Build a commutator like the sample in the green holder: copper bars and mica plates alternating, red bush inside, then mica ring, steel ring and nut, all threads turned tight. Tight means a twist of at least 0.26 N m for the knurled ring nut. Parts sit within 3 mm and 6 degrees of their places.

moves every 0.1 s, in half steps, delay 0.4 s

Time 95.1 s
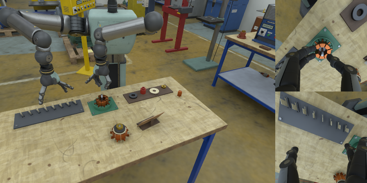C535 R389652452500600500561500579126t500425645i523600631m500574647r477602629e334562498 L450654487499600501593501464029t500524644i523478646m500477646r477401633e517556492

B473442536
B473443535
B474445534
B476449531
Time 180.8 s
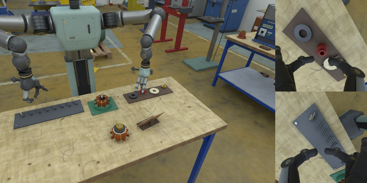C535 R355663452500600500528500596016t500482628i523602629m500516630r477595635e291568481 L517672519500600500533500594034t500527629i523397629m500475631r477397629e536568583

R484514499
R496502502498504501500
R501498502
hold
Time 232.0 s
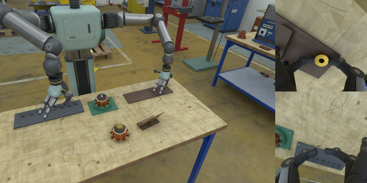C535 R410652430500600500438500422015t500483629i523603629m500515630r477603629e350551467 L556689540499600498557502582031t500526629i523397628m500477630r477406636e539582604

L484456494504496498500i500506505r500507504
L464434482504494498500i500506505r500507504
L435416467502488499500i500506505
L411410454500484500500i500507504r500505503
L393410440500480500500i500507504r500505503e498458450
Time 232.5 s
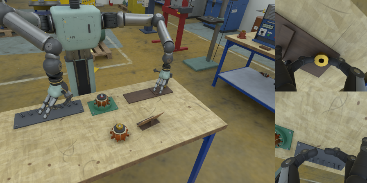C535 R410652430500600500438500422015t500483629i523603629m500515630r477603629e350551467 L555686540499600499556501583031t500526629i523402632m500477630r477412639e539581605

L382416435500478500500i500507504r500505502e492442424
L377436435501478502500i500507504e485432414
L374454432501478502500e479440401
L375476434501476502500i500506503e475464394
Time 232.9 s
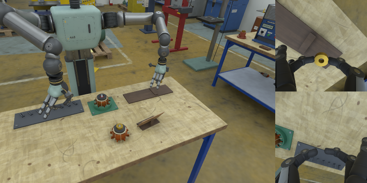C535 R410652430500600500438500422015t500483629i523603629m500515630r477603629e350551467 L541668532500600499548501588031t500526629i523410638m500477630r477418643e539575601

L375492434501478502500i500505503e467466390
L378498437501478502500e455464388
L377496435498476501500i500503502e446474388
L375496434499476503500e442490390
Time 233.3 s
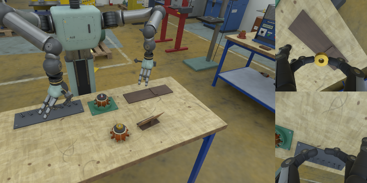C535 R410652430500600500438500422015t500483629i523603629m500515630r477603629e350551467 L515656517501600500532500595031t500526629i523417642m500477630r477423645e535563581

L375500434499478503500e434500392
L379508434498478501500e427508395
L380516436498478501500e421516401
L393524445499480503500e425524414
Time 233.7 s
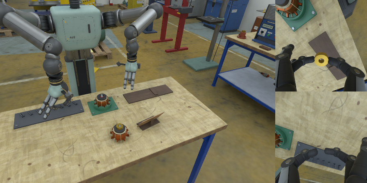C535 R410652430500600500438500422015t500483629i523603629m500515630r477603629e350551467 L489656503501600500515499599031t500526629i523421645m500477630r477423645e524557557

L409532455499482503500
L438528468498488501500
L462522481498492501500
L482510491
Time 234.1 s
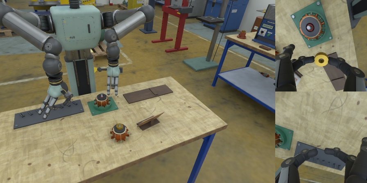C535 R410652430500600500438501422015t500483629i523603629m500515630r477603629e350551467 L463659488500600501499499600031t500526629i523422645m500477630r477423645e507560535

hold
hold
hold
hold
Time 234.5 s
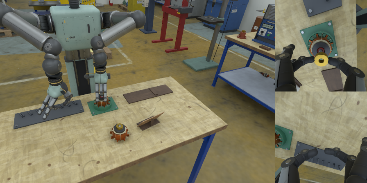C535 R410652430500600500438501422015t500483629i523603629m500515630r477603629e350551467 L451665481500600501490499600031t500526629i523422645m500477630r477423645e500564528

hold
hold
L503498505
L504500505
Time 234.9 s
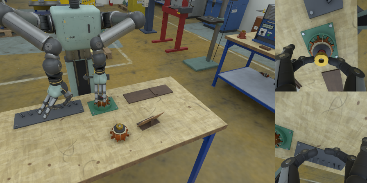C535 R410652430500600500438501422015t500483629i523603629m500515630r477603629e350551467 L451665481500600500490500600031t500526629i523422645m500477630r477423645e500564528

hold
hold
hold
hold
hold
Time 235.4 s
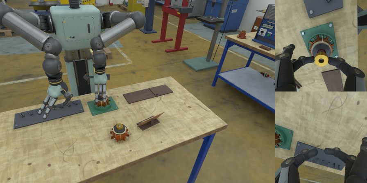C535 R410652430500600500438501422015t500483629i523603629m500515630r477603629e350551467 L451665481500600500490500600031t500526629i523422645m500477630r477423645e500564528

hold
L499498503
L497498504499500498500
L497502504
L497506504
L499510503
L501508502
L501508502
L501508502
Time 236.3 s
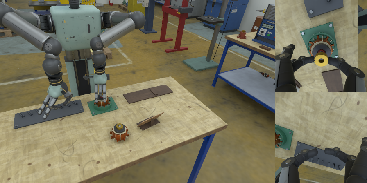C535 R410652430500600500438501422015t500483629i523603629m500515630r477603629e350551467 L451665481500600500490500600031t500526629i523422645m500477630r477423645e500565528

L499508503
L499506503
hold
hold
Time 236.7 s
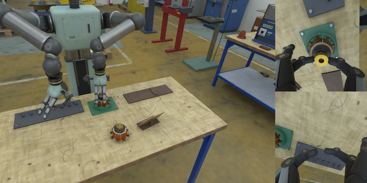C535 R410652430500600500438501422015t500483629i523603629m500515630r477603629e350551467 L451668481500600500490500600031t500526629i523422645m500477630r477423645e500566527

hold
L500498504500538500500t500493497m500512495r500499500e493486499
L499498503500578500500t500492497m500513495
L499498503500602500500
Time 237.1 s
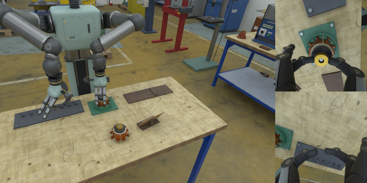C535 R410652430500600500438501422015t500483629i523603629m500515630r477603629e350551467 L451669481500600500490500600031t500526629i523422645m500477630r477423645e499567527

L499498503500614500500e483474497
L499498503499616498500
L499500503499616498500
L499500503500618500500t500493497m500511495e479472497
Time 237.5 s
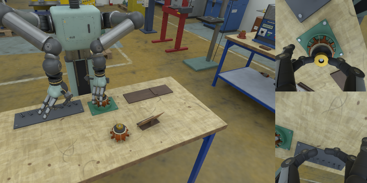C535 R410652430500600500438501422015t500483629i523603629m500515630r477603629e350551467 L451669481500600500538500592031t500525629i523422645m500477630r477422645e498563527

L499498503500618500500
L497500504499618498500
L499500503499618498500m500510496e472472498
L499498503500620500500t500493497
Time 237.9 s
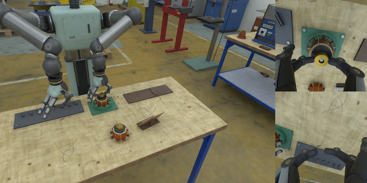C535 R410652430500600500438501422015t500483629i523603629m500515630r477603629e350551467 L451669481500600500595500530030t500525629i523422645m500478630r477422645e494557527

L497498504500618500500m500510496
L497500504499618498500e468474498
L497500504499618498500
L497498504499616498500e479486497
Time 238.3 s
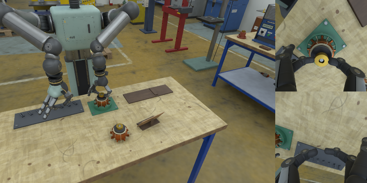C535 R410652430500600500438501422015t500483629i523603629m500515630r477603629e350551467 L451669481500600500583500445031t500526629i523422645m500478630r477422645e489550527

L499500503500612500500t500492497m500511496
L499500503500614500500e496502497
L497498504499612498500e501508497
L497500504500612500500e500508496
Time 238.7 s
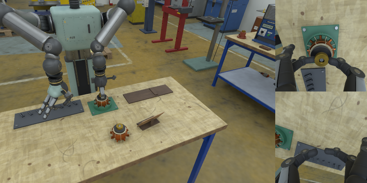C535 R410652430500600500438501422015t500483629i523603629m500515630r477603629e350551467 L451669481501600500511500401031t500526629i523422645m500478630r477422645e484545527

L497500504500612500500e503508496
L497500504499612498500
L497500504499612498500e496504497
L497500504500612500500e505510497
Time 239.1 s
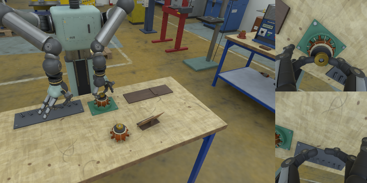C535 R410652430500600500438501422015t500483629i523603629m500515630r477603629e350551467 L451669481500600500433500426031t500526629i523422645m500478630r477422645e483544527

L497500504500612500500e503508496
L497500504500608500500t500497499m500506498e509512496
L497500504500600500500t500501500m500501500e521524497
L499500503500554500500m500501500e522528496
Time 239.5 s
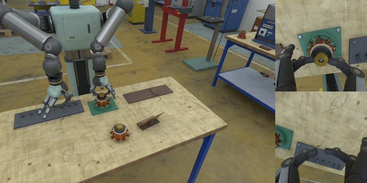C535 R410652430500600500438501422015t500483629i523603629m500515630r477603629e350551467 L451669481501600500400501501031t500525629i523422645m500477630r477422645e483544527

L500500504500478500500t500501500m500501500
L500502504500418500500t500501500m500500499e534542497
L500502504500392500500t500502500m500499500
L502500504500382500500t500503500m500498500
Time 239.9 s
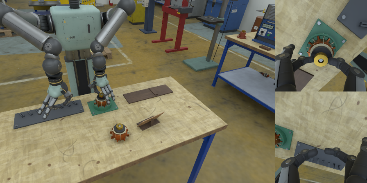C535 R410652430500600500438501422015t500483629i523603629m500515630r477603629e350551467 L451669481500600500421500561033t500526629i523422645m500476631r477422645e486547527

L500498504498380501500
L499498503498382501500i500498499r500498499
L501498502501382502500i500489494m500499500r500489494
L501500502501380502500i500485491r500486492
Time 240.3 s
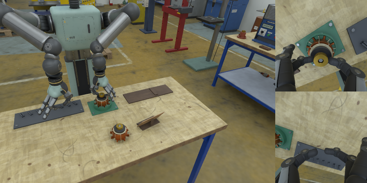C535 R410652430500600500438501422015t500483629i523603629m500515630r477603629e350551467 L451670481500600500400501493036t500527629i523422645m500474631r477422645e493555527

L500500504500382500500i500482488r500486492e511524499
L499500503500382500500i500486490r500489492
L499498503500380500500r500491493e505522497
L501500502500382500500i500494496r500492494
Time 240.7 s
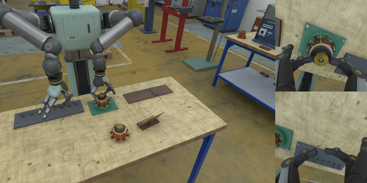C535 R410652430501600500438501422015t500483629i523603629m500515630r477603629e350551467 L451670481500600500443500418039t500529628i523414641m500473631r477414640e498563527

L499498503500380500500
L499500503501382502500i500498498r500497497e501518497
L499498503500384500500r500499499e496504497
L499498503500384500500e497496499
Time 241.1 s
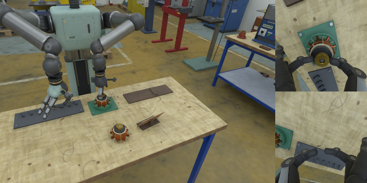C535 R410652430501600500438501422015t500483629i523603629m500515630r477603629e350551467 L451670481501600500528500404039t500529629i523400631m500473631r477401632e500568527

L499500503498380501500e500500500
L501500502498380501500e499508498
L500498500501382502500e498512496
L501498502501382502500e494498496
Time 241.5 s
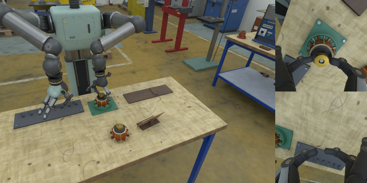C535 R410652430500600500438501422015t500483629i523603629m500515630r477603629e350551467 L451670481501600500592500462039t500529629i523398629m500473631r477398629e500569527

L501500502500382500500e500498500
L501498502500380500500e497496499
L499498503499382503500e503504501
L501498502498386501500t500496500m500504500e503502501
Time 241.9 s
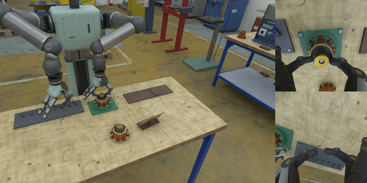C535 R410652430500600500438501422015t500483629i523603629m500515630r477603629e350551467 L451670481500600500593500538039t500529629i523398629m500473631r477397629e500570527

L502500504500398500500t500495500m500505500e496502497
Lt500495500m500505500
L499500503500522500500m500501500
L499500503500582500500t500499499i500501501m500505497r500501501e490482498
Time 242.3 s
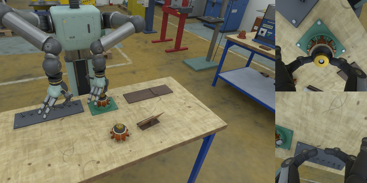C535 R410652430500600500438501422015t500483629i523603629m500515630r477603629e350551467 L451670481500600500519500598038t500529629i523398629m500473631r477397629e500570527

L499498503500610500500t500493497i500503503m500515493r500505504
L499498503500616500500t500488494i500505505m500523487r500506505
L499498503500618500500i500506505m500522488r500506505
L500498504500620500500t500488495i500506505m500520490r500506505
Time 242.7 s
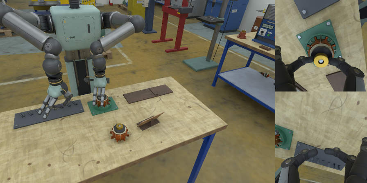C535 R410652430500600500438501422015t500483629i523603629m500515630r477603629e350551467 L451670481501600500523500597032t500526629i523398629m500476631r477398629e499568527

L499498503499618498500t500489496i500506505m500517492r500506505
L499498503497618499500t500491496i500507505m500515493r500507505e484470499
L499498503500620500500t500492497i500507505m500514495r500507504
L499498503500620500500t500493497m500512495r500506504
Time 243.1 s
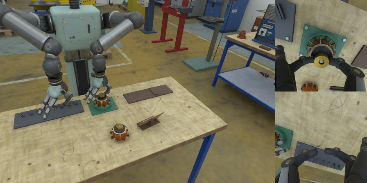C535 R410652430500600500438501422015t500483629i523603629m500515630r477603629e350551467 L451671481500600501590500544029t500525628i523404634m500478630r477404635e497563527

L499498503500618500500i500505503m500511496r500507504e477472498
L499498503500620500500t500494497i500503502m500510496r500507504
L497498504499620498500t500494498m500509497r500504502
L497498504499618498500t500495498i500502501m500508497r500503501e470472499
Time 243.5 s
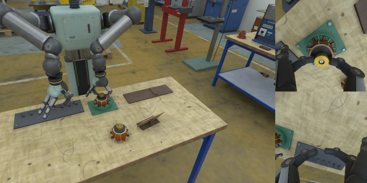C535 R410652430500600500438501422015t500483629i523603629m500515630r477603629e350551467 L451671481500600500590500457030t500525629i523411640m500478630r477412640e493557527

L499498503500618500500i500501500r500503501
L497498504500620500500r500503501
L497500504499618498500i500502501m500507497r500503501e465474497
L497500504499616498500i500504502
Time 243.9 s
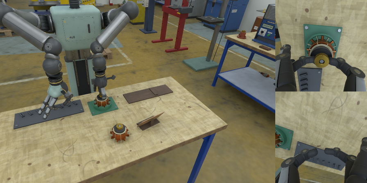C535 R410652430500600500438501422015t500483629i523603629m500515630r477603629e350551467 L451671481501600500523500403030t500526629i523414642m500478630r477418643e488550527

L497498504500614500500e486494498
L497498504500616500500e499504498
L497500504500614500500i500503501m500509497e503506496
L497500504500614500500t500494498m500510496e503508496
